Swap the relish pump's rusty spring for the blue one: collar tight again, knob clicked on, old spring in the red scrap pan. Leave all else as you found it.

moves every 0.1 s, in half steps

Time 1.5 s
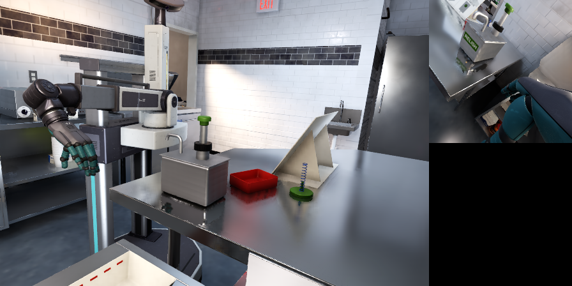C512 R404565435500600500594500466093t515490622i521603619m504605623r487605619l472601598e386516465

R503498500
hold
Ri501500500r500493502l500498501
Ri502500500m501500500r500464501l501481507
Rm502500500r501442485l504457503
Rm502500500r503440464l509440482
Ri501500500r504463462l509453467
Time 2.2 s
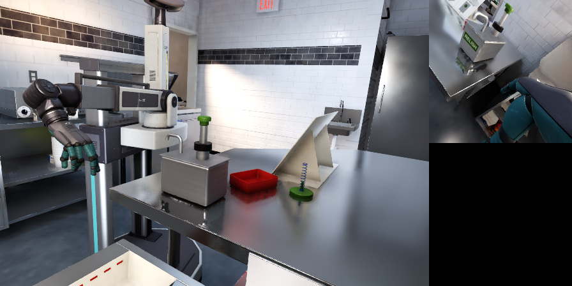C512 R404565435500600500594500466093t515490622i523603619m506605623r489547606l475557602e386516465

Rr503485473l507476471
Rl502495487
Rr500499494l502498494
R503488500501506502500t500504500i500497501m500496500l501499497
R504484499t500507500i500494502m500493500
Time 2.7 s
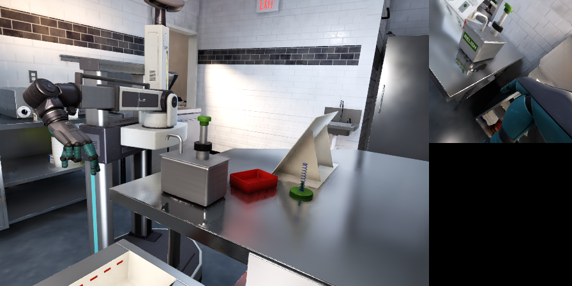C512 R404564435500600500594500465093t515491622i524603619m506604623r491532579l481533571e386515465

R504490499501504502500t500510500i500491503m500490500
Rt500511500i500492502m500489500
Rt500510500i500491502m500490500
Rt500504500i500496501m500495500
Rt500503500i500497501m500497500
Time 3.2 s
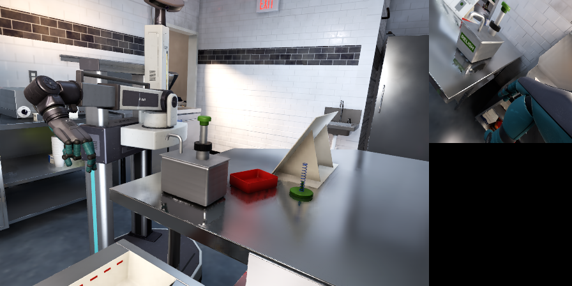C512 R404563435499600501593501463070t515505622i524590623m506590623r491532578l481532571e386514465

Rt500501500i500498500
Rt500510500i499493501m500494500r500499497l501499498
R504498502t499500500i500499500m500499500r500499500l501500500
Rt500504500i500497501m500497500r500500499l501500500
Rt500496500i500502500m500502500r500500501
hold
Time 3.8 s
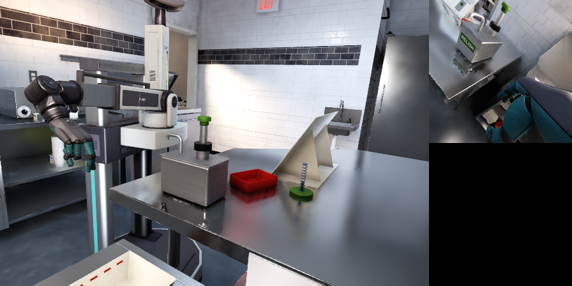C512 R405562435499600501593501463061t515510622i524586623m506586623r491531578l482532570e387514465

hold
R503478490492506503500
R503452480485512507500
R511424474483520508500
R523404475484528505500
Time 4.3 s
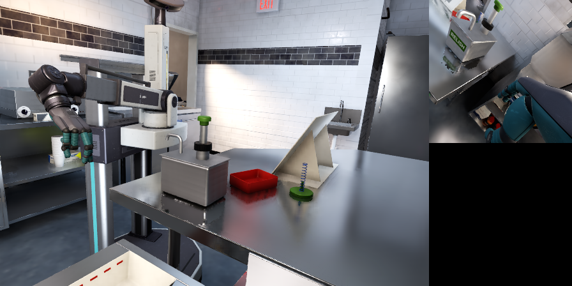C512 R405553431495600492589501455065t515507622i523587623m506587623r491531578l482532570e390506467

R542398483490534497500
R560398492499532488500
R577408502507528482500
R590420509513522477500
R597432519518516474500
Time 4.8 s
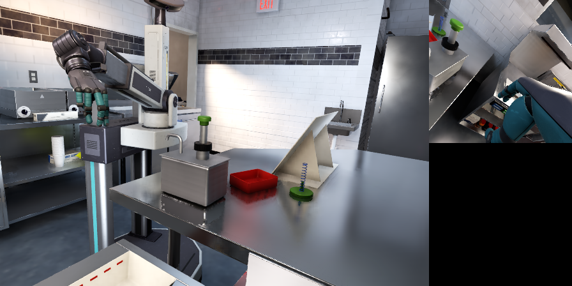C512 R420529429502600493574494433065t515507622i523587623m506587623r491531578l482532570e404486471

R602442525522510473500
R604450531528502474500
R608458536531496474500
R607464541530490477500
R605468545531484478500
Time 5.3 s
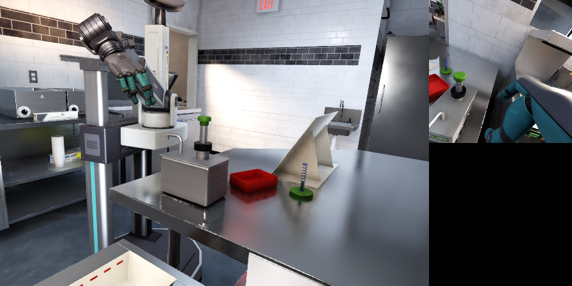C512 R452513439526595519571495430065t515507622i523587623m506588623r491531578l482532570e419478470

R598472546533480480500
R588478546531478484500
R568484539523480487500
R543490527516486491500
R523494513509492496500
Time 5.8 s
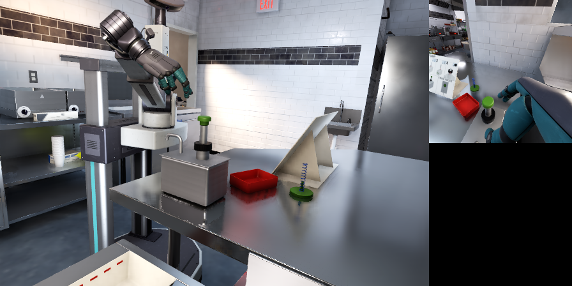C512 R472507451532583545582500442065t515507622i523587623m506588623r491531578l482532570e432477465

hold
hold
R503502500
hold
hold
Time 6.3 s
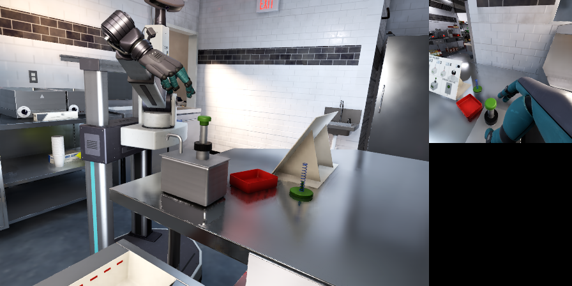C512 R473507451532582547582500443065t515507622i523587623m506588623r491531578l482532570e432477464

hold
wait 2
B498502501
B491509506
R502500503 B482519511
R502496509499500498500 B474526516
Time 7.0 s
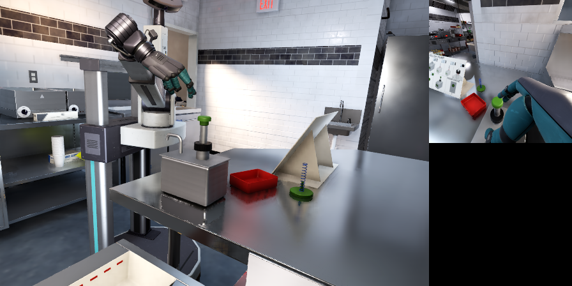C512 R474507457531582548583501445065t515507622i523587623m506588623r491531578l482532570e432477470

B469531519
B467533520
B467533520
B471529518
B478523514
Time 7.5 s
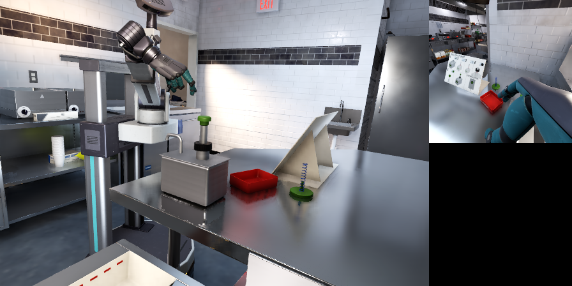C512 R472507486528582550587500451065t515507622i523587623m506588623r491531578l482532570e430477493

B487514509
hold
hold
hold
hold
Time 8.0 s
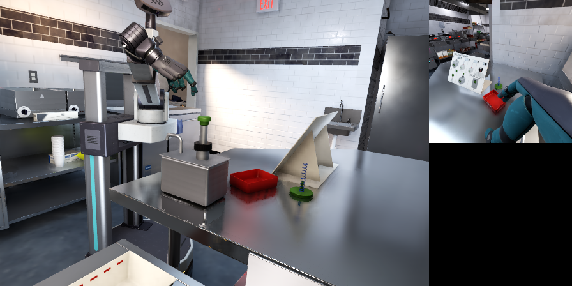C512 R472507489527582550588500452065t515507622i523587623m506588623r491531578l482532570e430477498

hold
hold
hold
R509502488500518503500
R516504475499540506500
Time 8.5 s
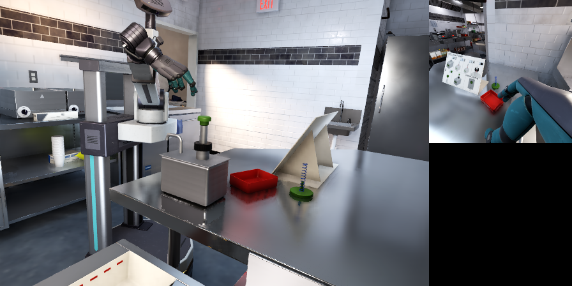C512 R473507487531583547583501444065t515507622i523587623m506588623r491531578l482532570e430477499

R524508462498560507500
R531510451497576510500
R534510446497586510500
R535508443496590511500
R536510442496592511500
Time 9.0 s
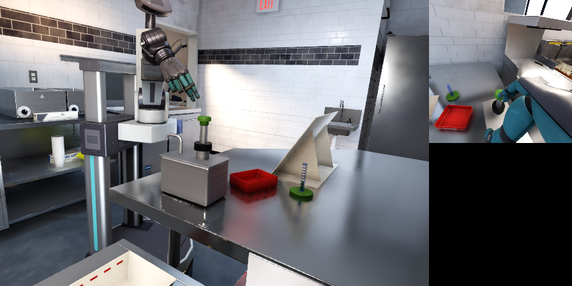C512 R480510473547586520530505405066t515507622i523588623m506588623r491531578l482532570e440477511

R539510442496594511500
R540510444497592512500
R540510444494592512500
R538514451493592510500
R534520462492592506500
